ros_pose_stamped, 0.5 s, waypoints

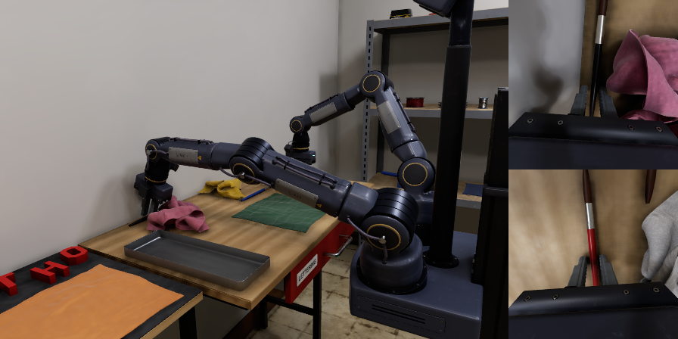R 515 -314 815, 0 0 -100, 100 -2 0, 22. L 767 253 818, 36 1 -93, -93 -4 -36, 19. Base. Camera -106 1013 1219, 52 -82 -24, -85 -53 -3
right_pose: {position: {x: 0.5148, y: -0.3139, z: 0.8149}, orientation: {x: -0.714, y: -0.700, z: -0.001, w: 0.001}}
right_gripper: {position: 0.0218}
left_pose: {position: {x: 0.7675, y: 0.2526, z: 0.8184}, orientation: {x: -0.711, y: 0.679, z: -0.129, w: 0.129}}
left_gripper: {position: 0.0192}
base: {forward: 0.0000, left: 0.0000, turn_left: 0.000}

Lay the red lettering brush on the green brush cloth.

right_pose: {position: {x: 0.5151, y: -0.3139, z: 0.8151}, orientation: {x: -0.712, y: -0.702, z: -0.001, w: 0.002}}
right_gripper: {position: 0.0158}
left_pose: {position: {x: 0.7688, y: 0.2523, z: 0.8155}, orientation: {x: -0.711, y: 0.680, z: -0.126, w: 0.127}}
left_gripper: {position: 0.0103}
base: {forward: 0.0000, left: 0.0002, turn_left: 0.000}
